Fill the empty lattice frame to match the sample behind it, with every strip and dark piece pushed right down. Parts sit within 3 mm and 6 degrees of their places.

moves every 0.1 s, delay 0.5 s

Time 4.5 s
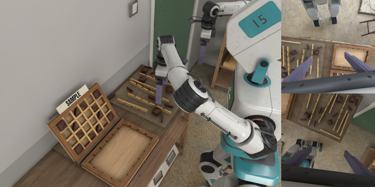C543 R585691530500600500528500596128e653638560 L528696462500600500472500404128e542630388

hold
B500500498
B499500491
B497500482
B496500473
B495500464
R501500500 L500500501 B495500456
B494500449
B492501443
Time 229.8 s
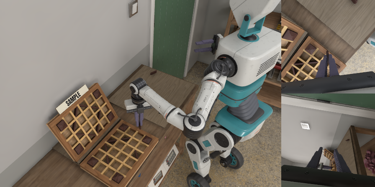C543 R592718598403500475500600501045e726728587 L500748455501600501597499526008e557689406

hold
L500500501
hold
hold
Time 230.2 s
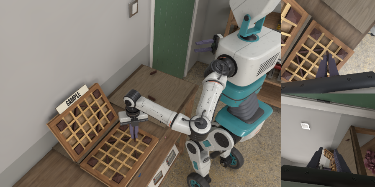C543 R592718597403500475500600501045e726728587 L495750439501600501598499522008e561689405

hold
L500501500
L500503500
L500505500
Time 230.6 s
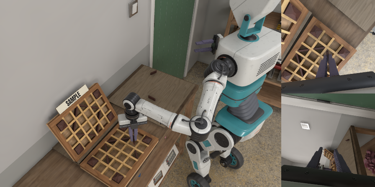C543 R592718598403500475500600501045e726728587 L494752437500600500598500522008e562690405

L500506500
L500506500
L500505500
L500504500
L500505500
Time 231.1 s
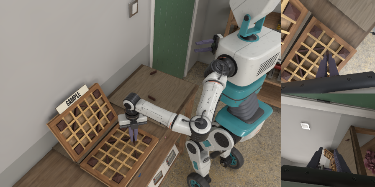C543 R592718598403500475500600501045e726728587 L494753437500600500598500522008e562690405

L500506500
L500505500
L500505500
L500506500
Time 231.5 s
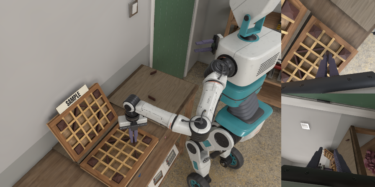C543 R592718598403500475500600501045e726728587 L494755437500600500598500522008e562690404

L500505500
hold
L500501500
hold
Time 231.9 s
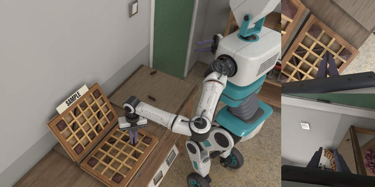C543 R592718598403500475500600501045e726728587 L494758437500600500598500522008e562690404

hold
L500500500500500500510
hold
hold
hold
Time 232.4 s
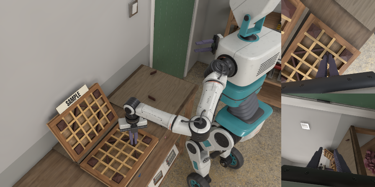C543 R592718598403500475500600501045e726728587 L494759437500600500598500522008e562690404

L500500500500500500482
L500497500
L500494500
Le501502500
L500501500
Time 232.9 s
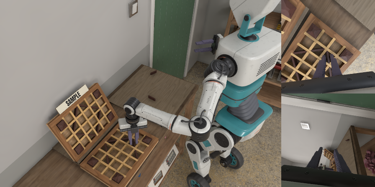C543 R592718598403500475500600501045e726728587 L494759437500600500598500522018e562690404

L500505500
L500507500
L500505500
hold
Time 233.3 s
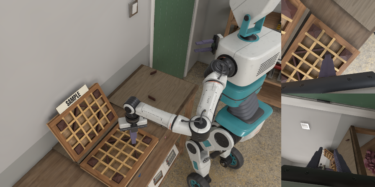C543 R592718598403500475500600501045e726728587 L494758437500600500598500522000e562689404

hold
L500493501
L501483504e500500500
L505479517500496500500e496501502
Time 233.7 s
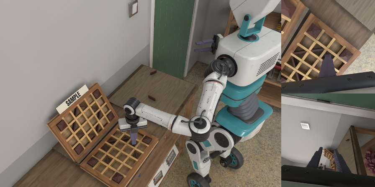C543 R592718598403500475500600501045e726728587 L494760437500600500598500522000e562690405

L510482532500492500519e492498503
L513489542500490500500e488498505
L515495547500489500500e484497507
L516499550500489499500e480496509
L516500551500489499500e476494512
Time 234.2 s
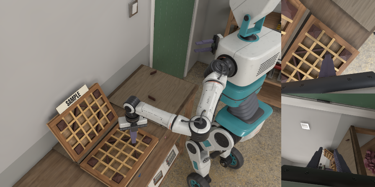C543 R591718597403500475500600501045e726728587 L495756438500600500598500522000e562690405

L516500550501488500500e474492515
L516500550501488500500e472489517
L516500550501488500500e469487522
L515499550501488500500
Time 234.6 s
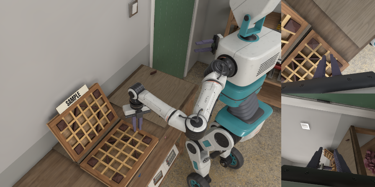C543 R592718597403500475500600500045e726728587 L500751455500600500593500536019e557689407

L515500550501488500500
L516500550501488499500
L516500550501488499500
L515500549501488500500
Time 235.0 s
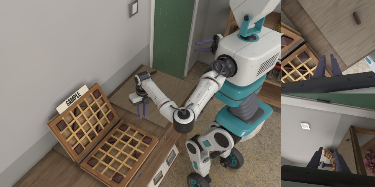C543 R592718597403500475500600500045e726728587 L506751477500600499586500551019e545685413

L514502545501489500500
L511504539501491500500
L508507526501494500500e490489528
L504508515501497500500e495493516
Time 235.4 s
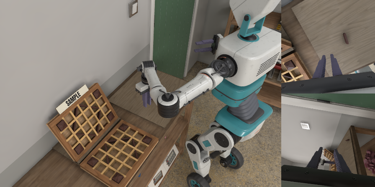C543 R592718598403500475500600501045e726728587 L513751499500600499575500566019e530676427

L501505507
hold
hold
hold
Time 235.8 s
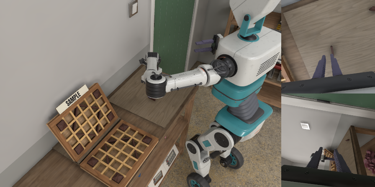C543 R592718598403500475500600500045e726728587 L519752519500600499564501577019e519668446

L500505499500499500500
L500511499
L499515500
L499515500e498509503
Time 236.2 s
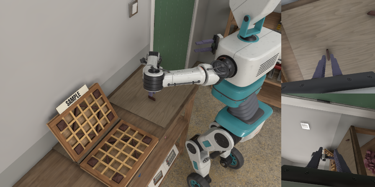C543 R592718598403500475500600501045e726729588 L520754523500600500562500579019e517666450

L500511500e499509499
L500507499
L500503500
hold
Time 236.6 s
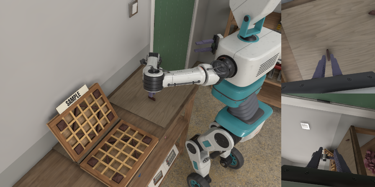C543 R592718598403500475500600501045e726729588 L520756522500600500561500579019e517667451

L500500500500500500481
L500500500
hold
hold
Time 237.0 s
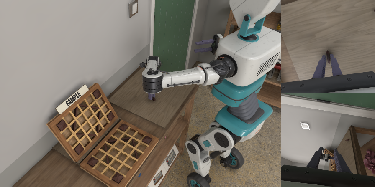C543 R592718597403500475500600500045e726728587 L520762522500600500561500579019e516670451

hold
hold
hold
hold
L500490500
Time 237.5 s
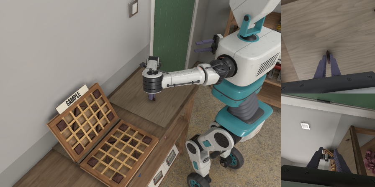C543 R592718598403500475500600501045e726728587 L520762522500600500561500579008e516670452

L500480498
L497474489500498500500
L494473478500495499500
L491479466500492499500
L488488456499490500500
L487494451499489500500
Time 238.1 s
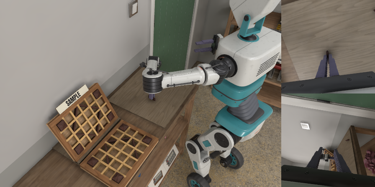C543 R591718598403500475500600501045e726728587 L520760522500600500561500579008e517670451

L487498450499489500500
L487500451499489500500
L487501451499489500500e533520469
L486501450499489500500e534519472
